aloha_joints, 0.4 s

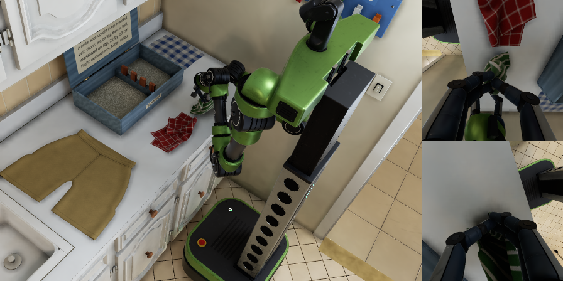R joints -13 -12 129 161 84 28, 417 -177 57, -2 1 -100, -95 32 2, 0, tips 0 -3 141, 12 3 143, -12 5 145. L joints -41 5 125 -16 -89 -142, 426 -65 138, 3 -24 -97, 100 -2 3, 0, tips 0 5 143, 12 -6 145, -12 -5 145. Torso joints 667. Base. Camera -259 1169 1539, 28 -58 -77, -79 -59 15
[-0.707, 0.080, 2.190, -0.283, -1.552, -2.470, 0.00, 0.000, 0.005, 0.143, 0.012, -0.006, 0.145, -0.012, -0.005, 0.145, -0.231, -0.205, 2.257, 2.805, 1.459, 0.487, 0.00, 0.000, -0.003, 0.141, 0.012, 0.003, 0.143, -0.012, 0.005, 0.145, 0.667, 0.000, 0.000, 0.000]

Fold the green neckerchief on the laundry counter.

[-0.681, 0.204, 2.079, -0.252, -1.588, -2.599, 0.00, 0.000, -0.007, 0.137, 0.012, 0.005, 0.140, -0.012, 0.006, 0.140, -0.170, -0.133, 2.312, 2.797, 1.579, 0.424, 0.00, 0.000, 0.006, 0.136, 0.012, -0.005, 0.140, -0.012, -0.005, 0.140, 0.667, 0.000, 0.000, 0.000]
